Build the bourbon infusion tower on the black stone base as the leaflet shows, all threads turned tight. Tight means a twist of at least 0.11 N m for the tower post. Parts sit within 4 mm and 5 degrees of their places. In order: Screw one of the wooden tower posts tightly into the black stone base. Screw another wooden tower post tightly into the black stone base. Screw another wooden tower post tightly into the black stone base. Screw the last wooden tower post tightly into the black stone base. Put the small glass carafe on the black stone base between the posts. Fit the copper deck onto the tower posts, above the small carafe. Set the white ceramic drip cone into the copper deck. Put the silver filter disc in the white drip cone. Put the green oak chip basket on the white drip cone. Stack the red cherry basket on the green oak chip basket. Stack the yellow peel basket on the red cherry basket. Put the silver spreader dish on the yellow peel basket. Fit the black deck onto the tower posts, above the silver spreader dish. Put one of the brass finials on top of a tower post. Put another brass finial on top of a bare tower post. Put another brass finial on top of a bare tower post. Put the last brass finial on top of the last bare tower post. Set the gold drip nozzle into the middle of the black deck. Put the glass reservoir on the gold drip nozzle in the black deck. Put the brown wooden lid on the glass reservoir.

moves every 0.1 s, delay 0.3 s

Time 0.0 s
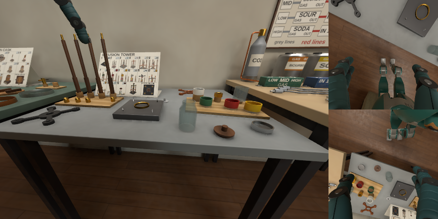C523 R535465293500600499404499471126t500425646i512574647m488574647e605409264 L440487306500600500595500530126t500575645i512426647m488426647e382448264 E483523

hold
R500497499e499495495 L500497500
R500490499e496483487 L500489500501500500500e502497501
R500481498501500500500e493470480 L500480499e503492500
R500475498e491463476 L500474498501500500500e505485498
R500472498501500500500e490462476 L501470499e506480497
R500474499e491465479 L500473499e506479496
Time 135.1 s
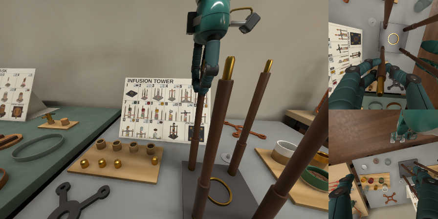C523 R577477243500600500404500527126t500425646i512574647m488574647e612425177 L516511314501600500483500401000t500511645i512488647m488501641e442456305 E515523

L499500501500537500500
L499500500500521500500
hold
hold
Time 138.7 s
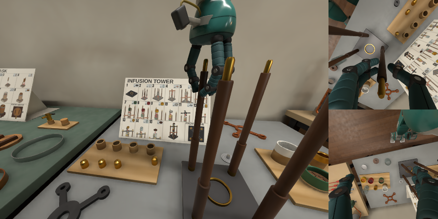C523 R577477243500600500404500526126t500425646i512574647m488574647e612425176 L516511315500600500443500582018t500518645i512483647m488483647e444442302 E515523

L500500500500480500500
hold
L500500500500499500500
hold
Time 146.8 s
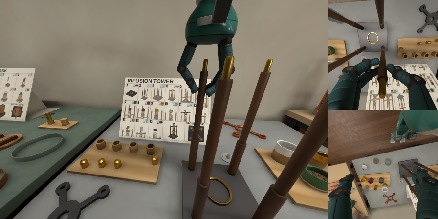C523 R577477243500600500404500527126t500425646i512574647m488574647e612425177 L516512315500600500402500521012t500516644i512484647m488489645e445439301 E515523

L499500501500504500500t500496501i500505500m500503501
L500500501500507500500t500499499i500501499m500499500
L500500501500514500500t500492496i500507497m500505498
L499500501500521500500t500490495i500509496m500507497
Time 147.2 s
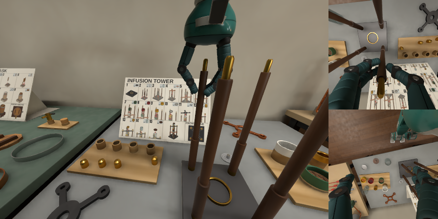C523 R577477243500600500404500527126t500425646i512574647m488574647e612425177 L516512315501600500403501524010t500514645i512486647m488489646e444439301 E515523

L500500501500530500500t500492497i500508497m500505498
L501500501500539500500t500491496i500511496m500505498
L501500502500547500500t500488495i500513495m500507497
L501499502500552500500t500487493i500514494m500508496
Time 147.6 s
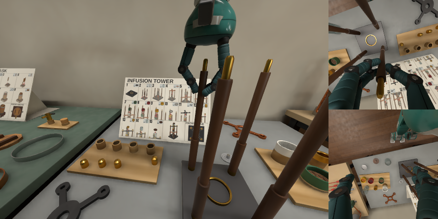C523 R577477243500600500404500527126t500425646i512574647m488574647e612425177 L516512315501600500409501542005t500511644i512486646m488491645e444440301 E515523

L501499501501554500500t500487493i500515494m500509496
L501499501501555500500t500486492i500517493m500510495
L501499501500555500500t500484492i500519492m500511495
L501499501500555500500t500483490i500519491m500512494
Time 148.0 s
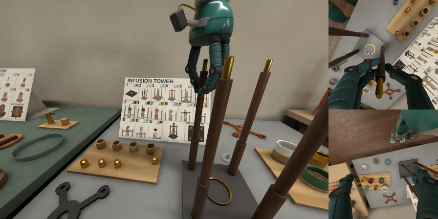C523 R577477243500600500404500527126t500425646i512574647m488574647e612425177 L516512316501600499464501593003t500510644i512487646m488492645e444444303 E515523

L501499501501555500500t500482490i500521490m500513494
L500499501501556499500m500510496
L500499500501556499500t500483491m500508497
L500499501501555500500
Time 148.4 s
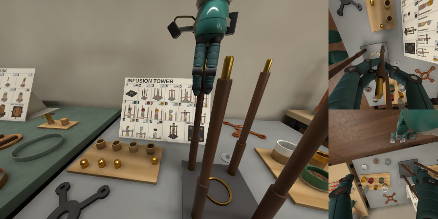C523 R577477243500600500404500527126t500425646i512574647m488574647e612426177 L517512316501600499534501594001t500509644i512487646m488495644e444448304 E515523

L500499501501555500500
L499499501501555499500t500484492i500520491m500506497
L499499502501555499500
L499499502501555500500t500484492i500519492m500505498
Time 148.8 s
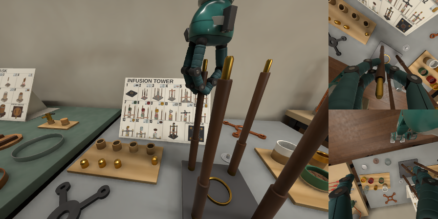C523 R577477243500600500404500527126t500425646i512574647m488574647e612426177 L518512315501600499596500528000t500509643i512487646m488497644e444451304 E515523

L500499502501555500500t500485492m500504498
L500499502500555500500i500518492
L500499502500555499500t500485493m500503499
L500499501501556499500e498501500
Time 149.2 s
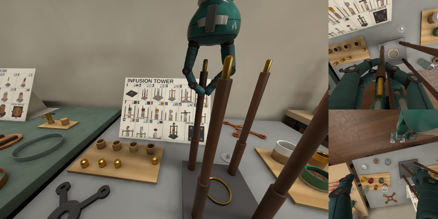C523 R577477243500600500404500527126t500425646i512574647m488574647e612426177 L517512314501600499586499449001t500510644i512487646m488497643e444454305 E515523

L500499501501556499500
L500499501500555500500t500486493i500517493
L501499501500555500500
L501499501501556499500t500487494m500502499
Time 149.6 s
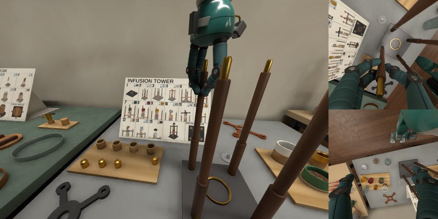C523 R577477243500600500404500526126t500425646i512574647m488574647e612426177 L516512314501600500521500402001t500510644i512487646m488497644e443456305 E515523

L501499501501555499500i500516493m500501499
L501499501500554500500t500488495m500501500
L501499501500547500500
L502499500500536499500i500515494m500501500
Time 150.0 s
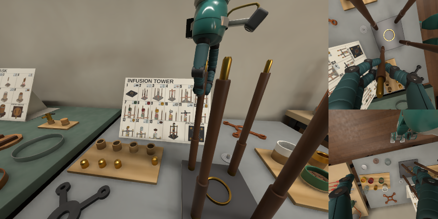C523 R577477243500600500404500527126t500425646i512574647m488574647e612425177 L516512314501600500443500418001t500510644i512487646m488497644e442458306 E515523

L501500499500520499500m500499500
L501500499500507500500t500489495i500514494
Lt500490496i500513495
Lt500491496m500499501
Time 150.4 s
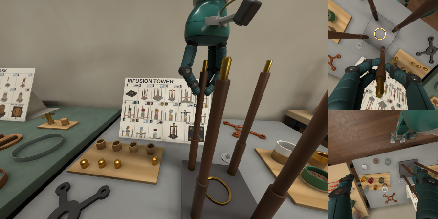C523 R577477243500600500404500527126t500425646i512574647m488574647e612425177 L516512315501600499406501466001t500510645i512487646m488497644e442459306 E515523

L502499499t500493497i500511496
L503500499500498500500t500498499i500504499m500499500
L504500498500495500500t500501500i500499500
L503500498500489500500t500502500i500498500m500497500
L503500498500482499500t500502500i500496500m500495501
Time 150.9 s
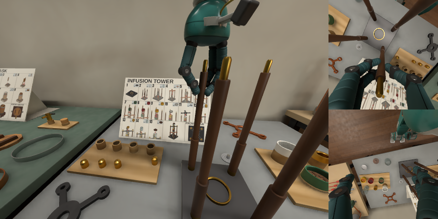C523 R577477243500600500404500527126t500425646i512574647m488574647e612425177 L516512315501600499405501469002t500510645i512487647m488496644e442459306 E515523

L503499497500473499500t500503500i500496500m500494501
L503499497499464500500m500494501
L502500497499453500500t500501499i500499500m500495500
L502500498500445500500e501493499
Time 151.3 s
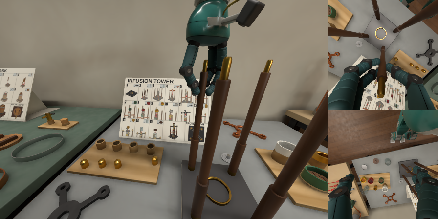C523 R577477243500600500404500527126t500425646i512574647m488574647e612425177 L516512315501600500411501454006t500514645i512485647m488495644e443459306 E515523

L502500498500442500500m500498500
L502500499499442500500
L501500500499442500500m500501500
L501500500500442500500m500503499
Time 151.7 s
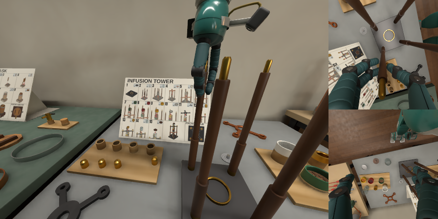C523 R577477243500600500404500527126t500425646i512574647m488574647e612425177 L517512315501600500458500409013t500516645i512482647m488489644e443458305 E515523

L501500500500443500500
L501499500499442500500m500504499e500492499
L501500500499442500500m500505499
L501500501500442500500m500505499
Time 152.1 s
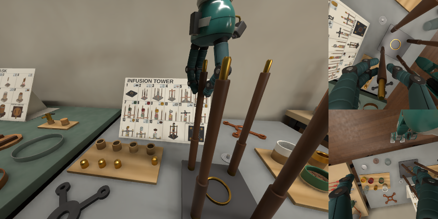C523 R577477243500600500404500527126t500425646i512574647m488574647e612425177 L517512314501600500542499409014t500516644i512482647m488487645e444456305 E515523

L501500501500442500500m500505499
L500500501500442500500
L500500501500442500500m500505498
L500500501500442500500
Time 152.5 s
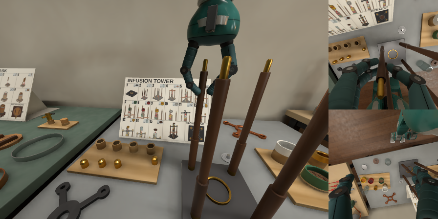C523 R577477243500600500404500527126t500425646i512574647m488574647e612425177 L517512315501600499596499473013t500516644i512482647m488488645e444453305 E515523

L500500501499442500500e501490497
L499500501499444500500m500502499
L499499501500452500500
L499501501500463500500m500501500
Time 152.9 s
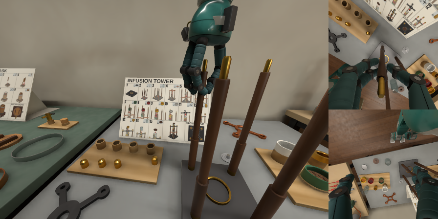C523 R577477243500600500404500527126t500425646i512574647m488574647e612425177 L517512315501600500583499555012t500516644i512482647m488492644e444451304 E515523

L500500501500479500500m500499500
hold
L500500500500499500500m500499500
hold
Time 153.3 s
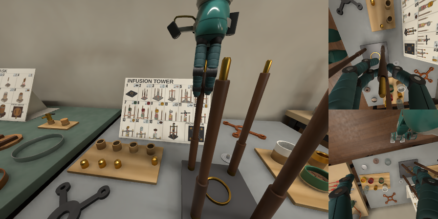C523 R577477243500600500404500527126t500425646i512574647m488574647e612425177 L517512315501600500527500596011t500516644i512482647m488493643e444448303 E515523

Lt500498501i500505500m500498503
L500500502i500506500m500499503
L500500503500501500500t500497501i500506500
L500500502500503500500t500496501i500501500m500503501
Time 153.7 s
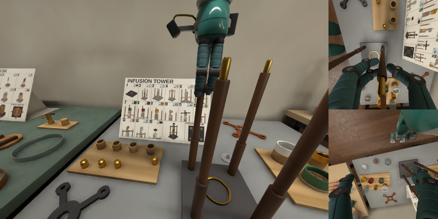C523 R577477243500600500404500527126t500425646i512574647m488574647e612425177 L517512315501600500521500598012t500516644i512483647m488491644e444447303 E515523

L500500501500505500500t500495500i500501499m500505500
L501500501500509500500t500495500m500506500
L501501501500515500500t500495498i500507498m500504498
L501501500500525500500t500487493i500516494m500510494
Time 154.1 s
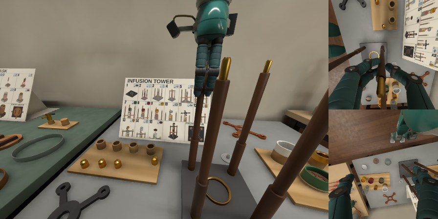C523 R577477243500600500404500527126t500425646i512574647m488574647e612425177 L517512316501600500524500597008t500512646i512485648m488490647e444448303 E515523

L501500499500535500500t500479488i500523490m500516491
L501500499500545500500t500480488
L501499499500553500500t500485492i500519492m500506497
L501499498501557500500m500502499
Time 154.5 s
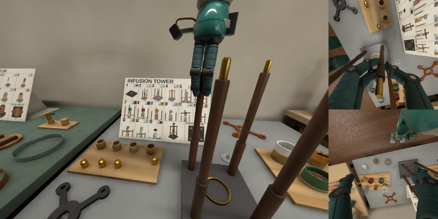C523 R577477243500600500404500527126t500425646i512574647m488574647e612425177 L518512316501600499551500586002t500509645i512485647m488495645e444449304 E515523

L501499498501557500500
L501499499500557499500t500483491i500521491m500505498
L500499499500557499500t500484491i500520491m500504498
L500499499500557499500t500483491i500521491m500505498
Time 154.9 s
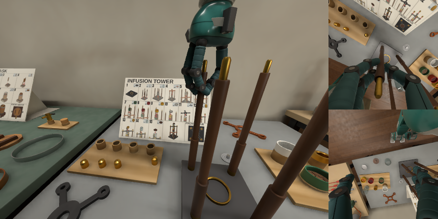C523 R577477243500600500404500527126t500425646i512574647m488574647e612425177 L518512315500600500597500525000t500508644i512485647m488498644e445452304 E515523

L500499499500556500500t500481489i500523489m500507497
L500499500500548500500t500479487i500525488m500508496
L500499500500539499500
L501499500500530499500i500525488m500507497
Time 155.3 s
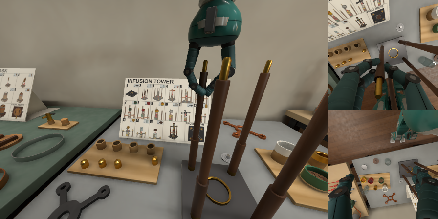C523 R577477243500600500404500527126t500425646i512574647m488574647e612425177 L518512314500600499583499444000t500508644i512485647m488498644e444454305 E515523

L501499501500524499500m500506498
L501498501500517500500
L502498501500510500500
L502499501500507500500
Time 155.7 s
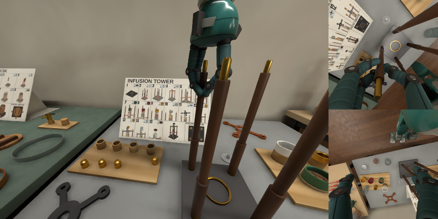C523 R577477243500600500404500527126t500425646i512574647m488574647e612425177 L517513314500600499543499410000t500507644i512486647m488500643e444456305 E515523

L501500500500498500500
Lt500479488i500526488m500504499
hold
hold
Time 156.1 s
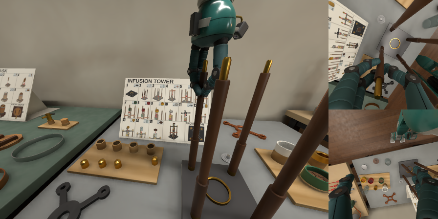C523 R577477243500600500404500527126t500425646i512574647m488574647e612425177 L517512313500600499529499404000t500507644i512486647m488500643e444457305 E515523

hold
Lt500487493i500517493m500502499
L501499500t500498499i500503499m500501500
Lt500501500i500499500m500499500
Lt500502500i500498500m500497500
Lt500503500i500497500m500495500
Lt500506500i500495499m500489501
Lt500508500i500494499m500481502
L501493501t500509501i500493499m500477503
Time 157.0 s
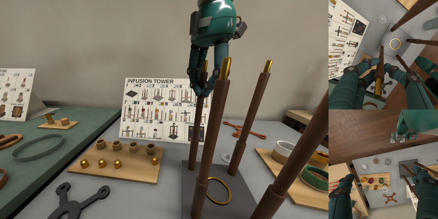C523 R577477243500600500404500527126t500425646i512574647m488574647e612425177 L517512313500600499533499405001t500510644i512484647m488500644e444456305 E515523

L502484502t500515501i500487500m500469502
L501471501t500517501i500486500m500470500
L500460500i500492500m500487500
L502457496m500499501
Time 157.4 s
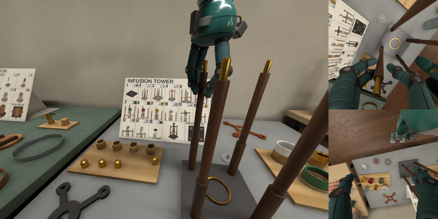C523 R577477243500600500404500527126t500425646i512574647m488574647e612425177 L517511313500600499533499405019t500518645i512477647m488485645e444456305 E515523

L505464490t500503500
L511475477500501500500
L518485462500504500500m500502500
L522495451500508500500
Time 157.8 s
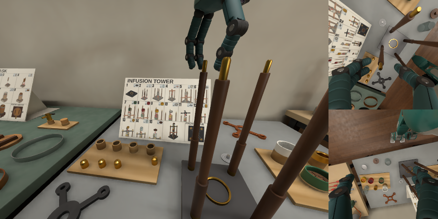C523 R577477243500600500404500527126t500425646i512574647m488574647e612425177 L517496313501600499533499406052t500534646i512466647m488462646e445448303 E515523

L522505447500510500500
L517515447500512500500
L511525449500513500500
L505534452500513500500
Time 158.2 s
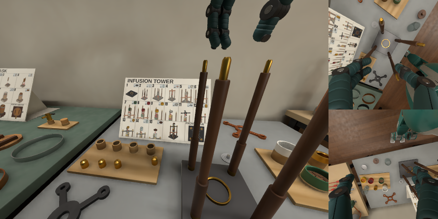C523 R577477243500600500404500527126t500425646i512574647m488574647e612425177 L524489298500600500527499404052t500535646i512466647m488466647e451443301 E515523

L501540456500512500500
L499544460500511500500e514518499
L500546462499509499500e516520498
L503545465499506499500
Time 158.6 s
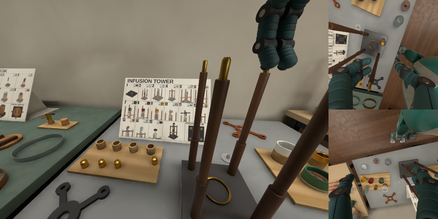C523 R577477243500600500404500527126t500425646i512574647m488574647e612425177 L529499276500600500509500400052t500535646i512466647m488466647e460447299 E515523

L507544469
L508537476500501500500
L507528483
L504517490
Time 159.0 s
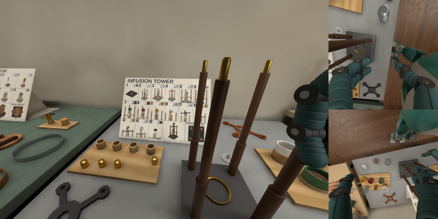C523 R577477243500600500404500527126t500425646i512574647m488574647e612425177 L530518260500600500496500400052t500535646i512466647m488466647e467456299 E515523

hold
L500501500
hold
hold
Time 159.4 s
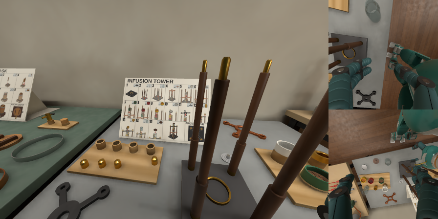C523 R577477243500600500404500527126t500425646i512574647m488574647e612425177 L532531252500600500495500400052t500535646i512466647m488466647e474462296 E515523

B500499501
B499497504
B497494509
B496490514
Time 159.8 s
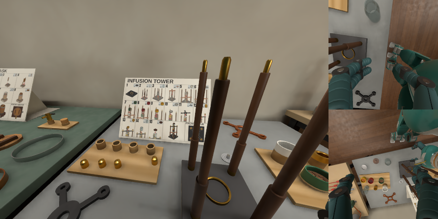C523 R577477243500600500404500527126t500425646i512574647m488574647e612425177 L532531252500600500495500400052t500535646i512466647m488466647e474463296 E515523

B495487519
B493484522
B492481526
B492479531
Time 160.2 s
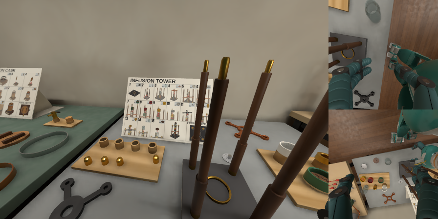C523 R577477243500600500404500527126t500425646i512574647m488574647e611425176 L532531252500600500495500400052t500535646i512466647m488466647e474463296 E515523

B491476535
B489473538
B488471541
B488469544
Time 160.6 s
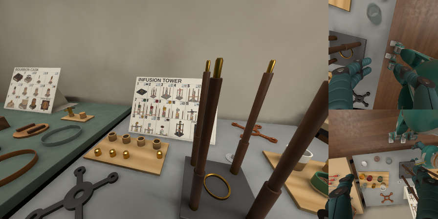C523 R577477243500600500404500527126t500425646i512574647m488574647e610425176 L532531252500600500495500400052t500535646i512466647m488466647e474463297 E515523

B488466547
B487465550
B487464552
B486462553
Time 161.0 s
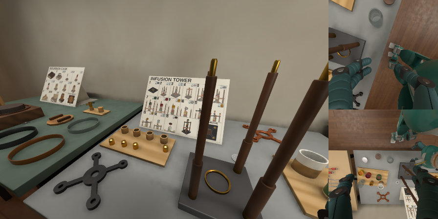C523 R577477243500600500404500527126t500425646i512574647m488574647e610425176 L532531252500600500495500400052t500535646i512466647m488466647e474463297 E515523

B485461555
B485460556
B485460557
B485460557
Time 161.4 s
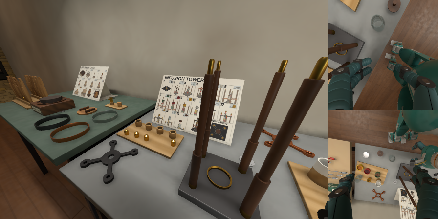C523 R577477243500600499404500527126t500425646i512574647m488574647e609425176 L532531252500600500495500400052t500535646i512466647m488466647e474463297 E515523

B486460557
B486459557
B485460556
B485461555
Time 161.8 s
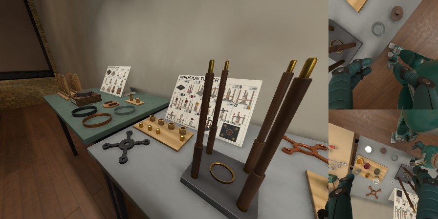C523 R577477243500600499404500527126t500425646i512574647m488574647e609425176 L532531252500600500495500400052t500535646i512466647m488466647e474463298 E515523

B486463553
B487464552
B487465549
B487467547
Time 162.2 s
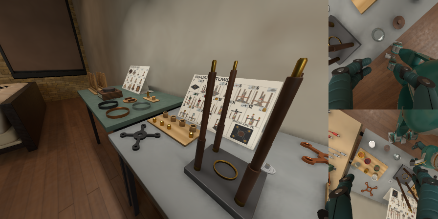C523 R577477243500600500404500527126t500425646i512574647m488574647e609425176 L532531252500600500495500400052t500535646i512466647m488466647e474463298 E515523

B488469544
B489471541
B490473538
B491476534
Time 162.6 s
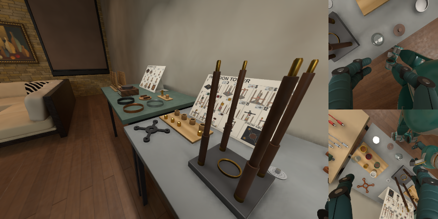C523 R577477243500600499404500527126t500425646i512574647m488574647e609425176 L532531252500600500495500400052t500535646i512466647m488466647e474463297 E515523

B491479530
B492482526
B494485522
B495488518
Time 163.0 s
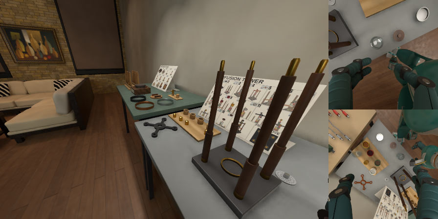C523 R577477243500600500404500527126t500425646i512574647m488574647e610425176 L532531252500600500495500400052t500535646i512466647m488466647e474463297 E515523

B496490513
B498493509
hold
hold
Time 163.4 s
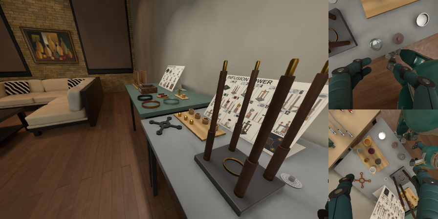C523 R577477243500600500404500527126t500425646i512574647m488574647e611425176 L532531252500600500495500400052t500535646i512466647m488466647e474463296 E515523

hold
hold
hold
hold
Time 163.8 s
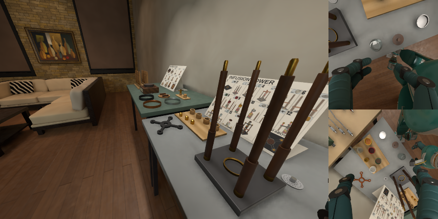C523 R577477243500600500404500527126t500425646i512574647m488574647e612425177 L532531252500600500495500400052t500535646i512466647m488466647e474463296 E515523

hold
hold
E496500
E478500
E449500
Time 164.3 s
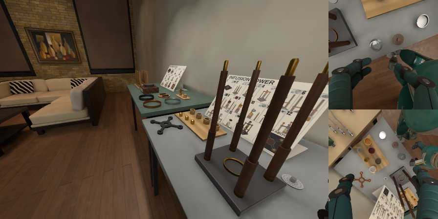C523 R577477243500600500404500527126t500425646i512574647m488574647e612425177 L532531252500600500495500400052t500535646i512466647m488466647e474463296 E515523

E414500
E385500
E367500
E363500
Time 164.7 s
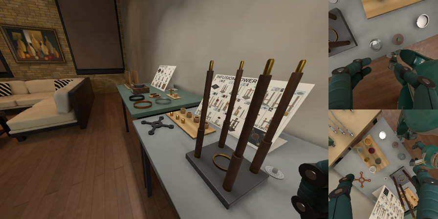C523 R575477253500600500401500514126t500425646i512574647m488574647e617425191 L529531256500600500507500400052t500535646i512466647m488466647e466463292 E508523

E373500
E398500
E433500
hold
